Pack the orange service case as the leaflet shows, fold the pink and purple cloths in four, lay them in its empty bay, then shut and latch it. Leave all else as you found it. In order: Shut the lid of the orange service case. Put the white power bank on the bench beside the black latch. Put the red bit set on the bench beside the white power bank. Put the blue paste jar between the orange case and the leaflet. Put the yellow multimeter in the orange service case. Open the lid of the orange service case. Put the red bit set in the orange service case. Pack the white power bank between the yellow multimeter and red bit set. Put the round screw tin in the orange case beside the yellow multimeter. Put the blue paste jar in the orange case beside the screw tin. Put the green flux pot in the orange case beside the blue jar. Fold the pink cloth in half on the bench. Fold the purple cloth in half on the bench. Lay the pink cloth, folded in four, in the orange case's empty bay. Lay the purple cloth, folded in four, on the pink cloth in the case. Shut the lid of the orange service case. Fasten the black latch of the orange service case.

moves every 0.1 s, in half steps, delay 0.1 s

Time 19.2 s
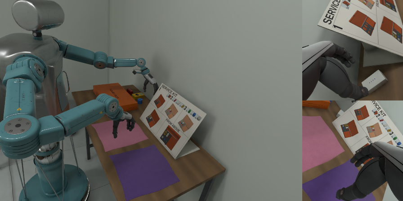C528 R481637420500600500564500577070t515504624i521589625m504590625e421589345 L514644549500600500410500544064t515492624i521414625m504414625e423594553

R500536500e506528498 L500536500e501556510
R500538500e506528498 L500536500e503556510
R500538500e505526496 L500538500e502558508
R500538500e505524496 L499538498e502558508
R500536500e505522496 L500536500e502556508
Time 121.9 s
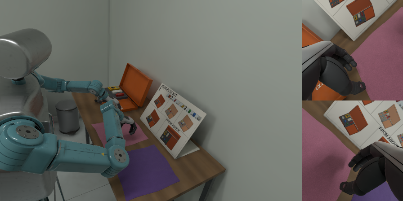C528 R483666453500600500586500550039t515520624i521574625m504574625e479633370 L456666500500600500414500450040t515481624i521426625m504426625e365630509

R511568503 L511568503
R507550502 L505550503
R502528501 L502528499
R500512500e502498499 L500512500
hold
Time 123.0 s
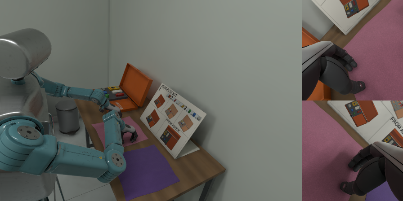C528 R486679453500600501586500550037t515521624i521572625m504572625e477637368 L458679500501600500413501450037t515479625i521428626m504428625e365635506

Ri500496500m500496500 Lt500494500i500505500m500505500
Rt500504500m500496500 Lt500494500i500506500m500505500
Rt500505500i500497500m500496500 Lt500494500i500506500m500505500
Ri500497500m500496500 Lt500493499i500506500m500505500
Rt500505500i500497501m500496501 Lt501493499i500506500m500505500
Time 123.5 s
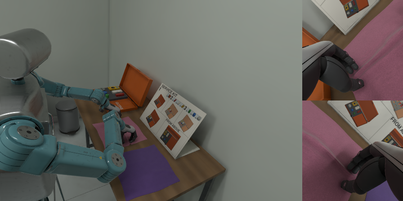C528 R485679453500600501586500550027t515524624i521567625m504566625e477637368 L458679500500600500413500450023t515474625i521436626m504436625e366635506

Rt500505500i500496501m500496501 Lt501493499i500506499m500505500
Rt500506500i500495500m500495500 Li500506500m500505500
Rt500505500i500493500m500495500 Lt500496500i500506500m500505500
Rt500505500i500494500m500495500 L498506499t500497500i500505500m500505500
Rt500506500i500494500m500495500 Lt500496500i500507499m500505500
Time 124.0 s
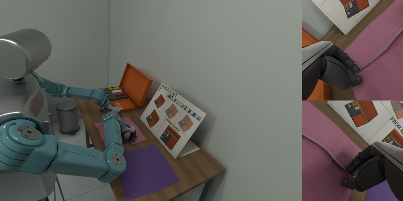C528 R486679453500600501586500550015t515530625i521560626m504559625e477637368 L458679500501600500413501450007t515465624i521444626m504443625e365635506

Rt500506500i500493500m500495500 Lt500496500i500507499m500505500
Rt500506500i500493500m500495500 Lt500496500i500506499m500505500
Rt500507500i500492499m500494500 Li500506498m500505500
Rt500507500i500493498m500494500 Lm500501499
Rt500505499i500496499m500496499 Lt500490497i499508497m500503498
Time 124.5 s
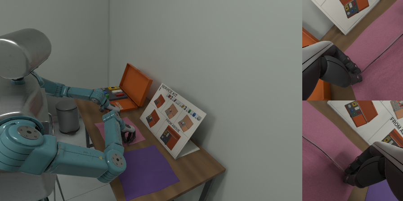C528 R486679453500600501586500550001t515536625i521552626m504552626e477637368 L458679500501600500413501450000t516464625i521449626m504450626e366635506

Rt501511497i499493498m500497498 Lt501484495i499510496m500504498
Rt502516495i499489496m500495497 Lt501483494i499511496
Rt502520493i499488495m501495497
Lm501503498
hold
hold
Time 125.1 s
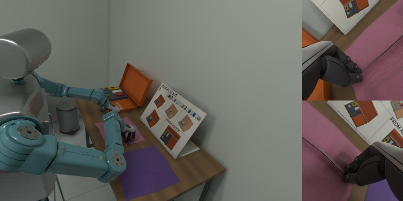C528 R486679453500600501586500550000t515538626i523550626m505549625e477637368 L458679500500600500413501450000t517463625i523450626m504453624e366635506

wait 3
R502502501 L501502502e501494504
R507482504 L507482504e509488508
R518460512i496488495 L518458512
R533438520 L533438520
R545430527 L547430526
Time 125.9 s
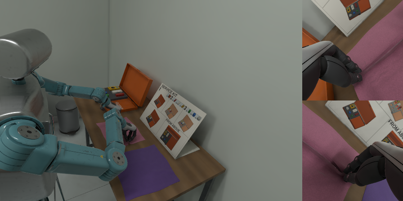C528 R488675454500600500586500550000t515539625i523550626m505549625e478635369 L460675501500600500413500450000t517463625i523451625m505453624e368633507

R551428531 L552428529
R551428531 L552428529
R551426531 L551426527
R548430530 L549430528
R541442526 L542442523
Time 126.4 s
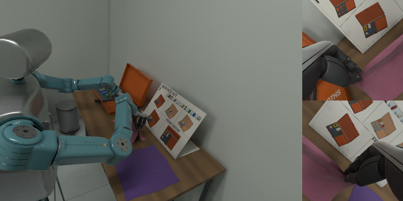C528 R500656462500600500586500550000t514539625i521550626m505549625e481623378 L473656509500600500413500450000t516463625i523451625m505453624e382627508

R530456518 L530456518
R515476510 L517476508
R505492503 L505492503
hold
hold
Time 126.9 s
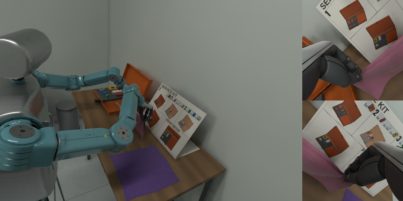C528 R507646466500600500586500550000t514539625i521550626m505549625e481615382 L480646512500600500413500450000t516463625i523451625m505453624e390622508

hold
hold
L500502500
L500504500
hold
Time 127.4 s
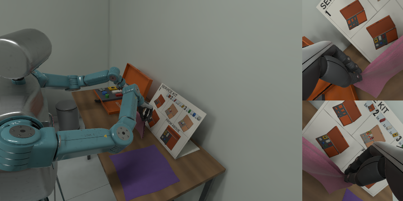C528 R507646466500600500586500550000t514539625i521550626m505549625e481615382 L480646512500600500413500450000t516463625i523451625m505453624e390622508

hold
hold
hold
R485512492501500496500e506510486 L485512492501498496500
R470526482504500493500e509526473 L470526482504498493500
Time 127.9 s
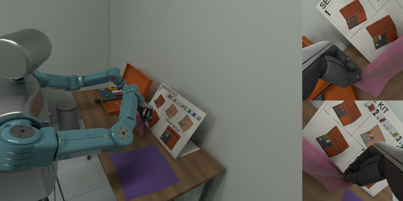C528 R507646466500600500586500550000t514539625i521550626m505549625e481615382 L480647512500600500413500450000t516463625i523451625m505453624e390622508

R455534473507500488500 L455534473507500488500
R448536469508500485500 L448536469508500485500
R443538468510500483500 L443538468510500483500e419520507
R443538468512500482500 L445538468512500482500
R445540468511500480500 L445540466511500480500
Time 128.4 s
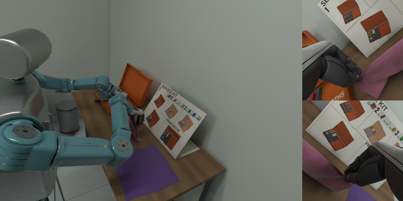C528 R496655460512599507586486550000t514539625i521550626m505549625e482626373 L469655506512599507415514450000t516463625i523451625m505452624e373629509

R447544467511500480500 L445544468511500480500
R446546470511500480500 L448546469512500482500
R448546469510500483500e485536477 L448548469512502482500
R448546469510500483500e484532480 L448546469510502483500
R450546471510500483500e479532483 L450544471510500483500
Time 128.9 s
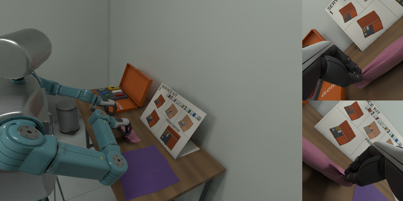C528 R482666452529594518581466547000t514539625i521550626m505549625e478637365 L455667498529594517419534452000t516463625i523451625m505452624e353633507

R452542472508500485500e477532486 L452540472510500485500
R455538473507500488500e478528490 L455538473509500487500
R460532478506500490500t503517494 L462532477506500490500
R468524482504500493500 L470524482504500493500
R483514490 L483514490503500495500
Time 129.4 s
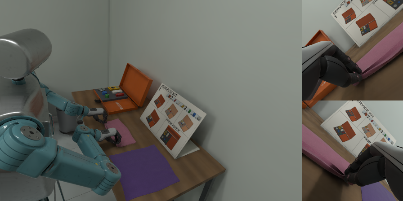C528 R470676445541588525576452544000t514539625i521550626m505549625e473645361 L443677491541588524424548456000t516462625i523451625m505452624e339636501

R495506497499500498500
hold
hold
hold
R500498500m500496498 Lt500485495m500503499
Rt502508497i500496499m499503500 L501498502t500493497i498502498m499496500
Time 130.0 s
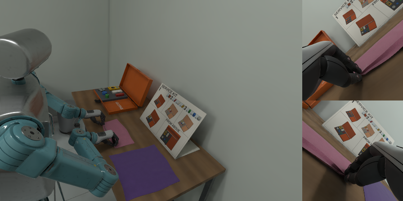C528 R468678443543587525575450544000t514539625i521550626m505549625e471646361 L441678489543587525425550456000t516462625i523451625m505452624e337636500

R502496499t502493499i501512501m499516501 Lt499507499i499487501m499488500
Rt501481500i500522500m500521501 L500496500t499517500i499477501m500475502
R500496500t501479500i500522500m500515500 L500496500t499520501i499481501m500481501
R500496500t500486500i500515499m500512500 L500496500i499486499m500486500
R498496501t500490500 L498498501t500511501
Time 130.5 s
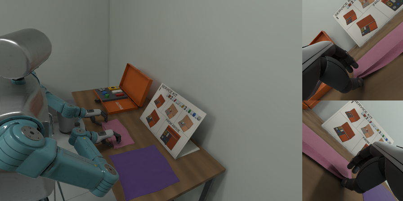C528 R468677443543587525575450544032t515524624i521573626m504570625e472646361 L441677490543587525425550456031t515475624i521429626m504429625e337636500

R500494500t500492500 L499494498t500511500
R499478496t500492500 L503480497t500510500i500499500
R505460488499500502500t500495500 L510462493499500502500t500508500
R522452469498502507500t500501500e531478477 L530452475498500507500t499500500e543516506
R543454448495502512500t500503500e543472453 L551452454495502512500t500496500
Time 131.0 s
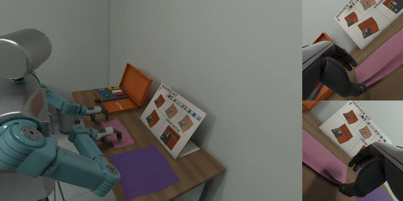C528 R468671442542587525575451544044t515516624i521575625m504574626e473645361 L442671488542587525425549456045t515486624i521426625m504426625e338635501

R560470433492502515500e544472427 L563470436492502515500
R567486427490502517500t500502500e540472414 L564488426492502517500
R568496426490504517500e536468407 L565494423492502517500
R570496426492504517500e529462404 L570494424490504517500t500499500
R570496426492502515500e523458404 L573496427490504517500
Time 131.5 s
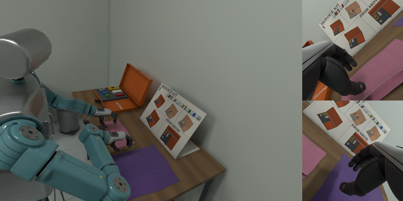C528 R484665423529594517583466545041t515519624i521575625m504574626e484637342 L459666470530594518418534454041t515482624i521426625m504426625e364649494

R570496426490502515500e517454406 L573496429490502517500
R571498428490504517500e510450412 L573496429490502517500
R571496428490504517500 L573496429490504515500
R570496426490502517500 L574496431492504515500
R570496426490502517500 L574496431492502515500
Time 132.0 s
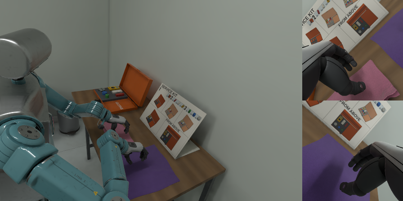C528 R503665403515599508588483545041t515519624i521575625m504574626e488625317 L478665451514599508412517455040t515481624i521426625m504426625e394652479

R570498426492504517500 L574496431490502515500
R570498430492504515500 L571496434490502515500e577464441
R554498443493502512500 L556498447493502510500e562460464
R538498460494500508500 L540498464496502507500e543464484
R519498480497500503500 L520500484497502503500e521478494
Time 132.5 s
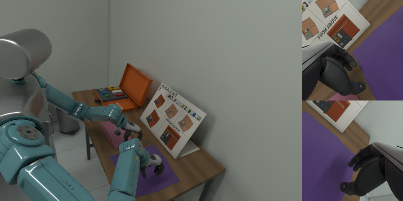C528 R519664385501600501590499544041t515519624i521575625m504574626e485614301 L495665434501600501410501456040t515481624i521426625m504426625e415644463

L507500494
hold
hold
hold
hold
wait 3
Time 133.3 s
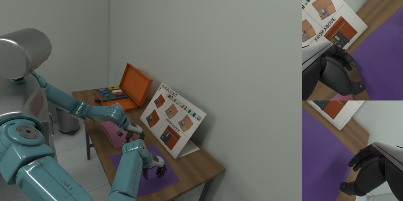C528 R520664384500600500590500544041t515519624i521575625m504574626e485612300 L496664432500600500410500456040t515481624i521426625m504426625e418641462

R505522503 L507522502e502496508
R514546504 L514546504e502494514
R518566505 L516564506500498500500e501492516
R516568506 L514566506e499498511
R509552504500500500500 L507552504e497504503
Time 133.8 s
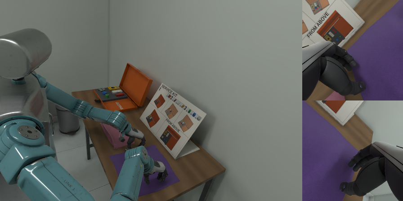C528 R523674385500600500590500544041t515519624i521575625m504574626e484616302 L499675433500600500410500456040t515481624i521426625m504426625e418640464

R502532501 L502532501
R500512500 L500512500
hold
L500508500
Lm500499501
Rt500502500i500497500m500497500 Lt500498500i500503500m500502500
Rt500504500i500495500m500495500 Lt500496500i500505500m500504500
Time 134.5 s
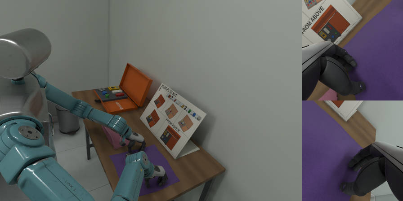C528 R524679385501600500590499544040t515519624i521575625m504574625e484619303 L500679434501600500410501456040t515481624i521426625m504426625e417640465

Rm500495500 Lm500504500
Rt500504500i500495500m500495500 Lt500496500i500505500m500504500
Rt500504500i500495500m500495500 Lt500496500i500505500m500504500
Rt500504500i500495500m500495500 Lt500496500i500505500m500504500
Rt500504500i500495500m500495500 Lt500496500i500505500m500504500
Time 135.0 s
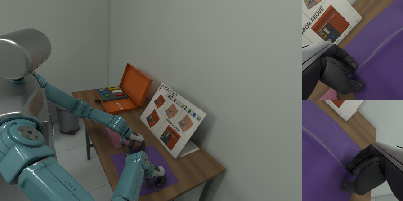C528 R524679385500600500590500544029t515523624i521567625m504566625e484619304 L500679433501600500410501456030t515477624i521432625m504432625e417640465

Rt500505500i500495500m500495500 Lt500496500i500505500m500504500
Rt500505500i500495500m500495500 Lt500495500i500506500m500504500
Rt500505500i500495500m500495500 Lt500495500i500506500m500504500
Rt500505500i500495500m500495500 Lt500495500i500506500m500504501
Rt500505500i500495500m500495500 Lt500495500i500506500m500504501
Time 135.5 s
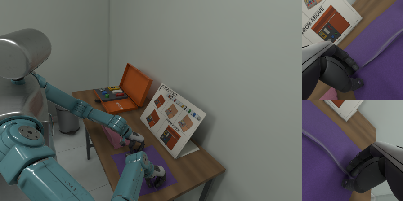C528 R524679385500600500590500544017t515528625i521560625m504559625e484619304 L500679433501600500410501456018t515472624i521439626m504438625e417640465

Rt500506500i500495500m500495500 Lt500495500i500506500m500505500
Rt500506500i500494500m500495500 Lt500495500i500507500m500506500
Rt500506500i500494500m500495500 Lt500494500i500507499m500506500
Rt500507500i500494500m500494500 Lt500495500i500508498m500505500
Rt501508499i500493498m500494499 Lt500494500i500506498m500505500
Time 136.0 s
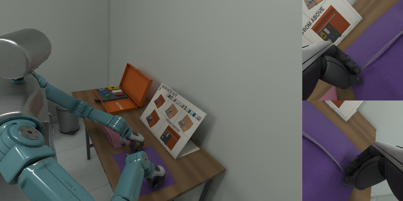C528 R524679385500600500590500544004t515533625i521553626m504552626e484619304 L500679434501600500410501456003t515465625i521448626m504447625e417640465

Rt501507498m500498498 Lt500494500m500505500
Rt501512496i499492497m501496498 Lt500497499i499502499m500501499
Rt502517494i498489496m501495497 Lt500492497i499506498m500503498
Lt501486496i498510497m500504498
R499508498 Lt501483495i499512496m501505498
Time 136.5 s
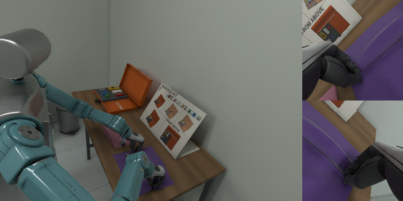C528 R524679385500600500590499544000t515536625i521550625m504549625e484619304 L500679433501600500410501456000t515463625i521449626m504450625e418640465

hold
hold
Li497512495m500505498
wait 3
R501504498 L499506502
R507486502 L506488507e510484507
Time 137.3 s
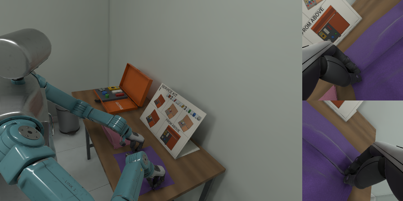C528 R524679385501600501590499544000t515535625i521549625m504549625e484619303 L500679433501600500410501456000t515462625i520449626m504452625e418640465

R517462508 L517464510e523462516
R534440517t502516495 L534440517e538436523
R546430522 L546430522e546416522
R551428527 L553426524e545406518
R554428528 L553426524e540404509
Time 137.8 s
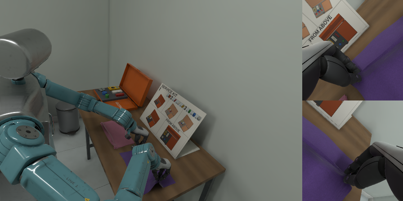C528 R530668388500600500590500544000t515536625i521549625m504549625e487615307 L506669437500600500410500456000t515462625i520449626m504452625e425628469

R554426528 L553426524e535404500
R549428528 L553430524e529408492
R541442521 L545440520e523424485
R534454517 L534452515e514446484
R519474509 L517474510e507472490
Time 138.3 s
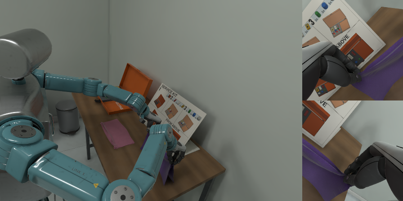C528 R543650395500600500590500544000t515536625i521549625m504549625e493609317 L520650443500600500410500456000t515462625i520449626m504452625e433604468

hold
R500502500 L500500500
hold
hold
hold
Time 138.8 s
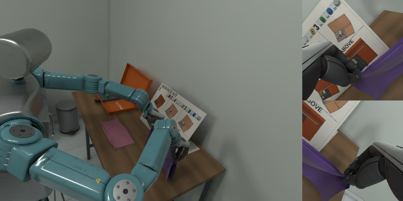C528 R546646397500600500590500544000t515536625i521549625m504549625e494608319 L522647444500600500410500456000t515462625i520449626m504452625e434600467

R485512492501500496500 L486514494501500496500
R468526484504500493500 L469528486504500493500e488512532
R454534476507500488500 L454536478507500488500
R446538472508500485500e472510439 L446536472508500485500
R442538471510500483500 L439538469508500483500
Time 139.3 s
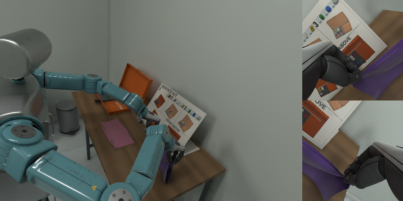C528 R540651394506600503590494544000t515536625i521549625m504549625e491611312 L517651441506600503410507456000t515462625i520449626m504452625e432603473

R440538471509500481500 L440538471509500481500
R442542473509500481500 L442542473511500480500
R444544472511500480500 L444544472511500480500
R444546472511500480500 L446546472509500481500e491534498
R445546474509500481500 L446546472509500481500e493534491
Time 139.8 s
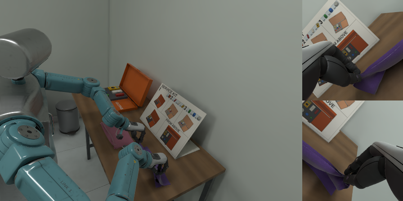C528 R526662386523597512587474542000t515536625i521550625m504549625e482614298 L502662434524596512413527458000t515462625i520449626m504452625e427612478

R447546474509500481500 L447546474510500483500e494538487
R449544473509500481500m500496498 L447546474510500483500e493540481
R450540477508498483500 L449542475508500485500e494538479
R454536478506500486500 L454538476507498488500e494536479
R461532480505500488500 L461532480506498490500e495532481
